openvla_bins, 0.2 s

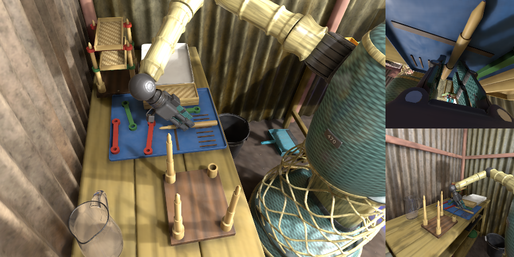R -26 -27 1008, 59 46 66, -17 -73 66, 28. Camera 766, 4 -67 -74

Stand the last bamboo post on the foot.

128 129 129 128 128 128 64
